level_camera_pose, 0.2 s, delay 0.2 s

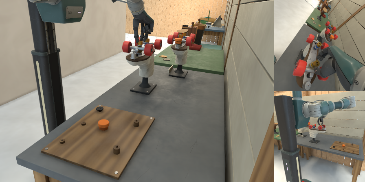R 23 157 976, 1 100 0, 55 0 83, 31, tips 15 24 124, 24 70 125, 7 70 125, -10 40 66, -22 39 59. Base. Camera 1199, 2 40 92, 100 -5 0
R506539494501600500555500583031t500500500i500500500m500500500r500500500l500500500 B500500500

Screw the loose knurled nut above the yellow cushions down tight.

R506539494500600500489500599031
